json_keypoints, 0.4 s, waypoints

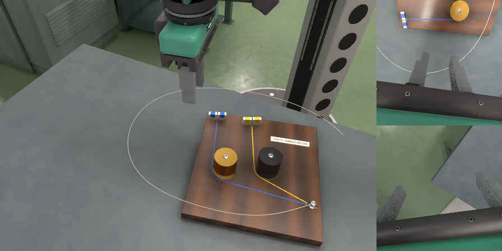R 597 40 1094, 0 0 -100, 0 100 0, 110. L 530 462 1022, -1 0 -100, 57 82 -1, 32. Camera 639 823 1340, -18 -66 -73, -96 29 -2
{"right": {"points": [596.8, 39.9, 1213.5, 596.6, -25.3, 1093.6, 596.6, 104.7, 1093.4]}, "left": {"points": [531.4, 462.0, 1142.3, 544.4, 483.7, 1022.1, 515.0, 441.1, 1022.4]}}

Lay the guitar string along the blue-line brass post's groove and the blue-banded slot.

{"right": {"points": [596.8, 39.7, 1213.5, 596.6, -25.4, 1093.5, 596.7, 104.6, 1093.4]}, "left": {"points": [612.8, 460.7, 1086.7, 634.7, 473.8, 966.6, 589.2, 449.0, 966.8]}}
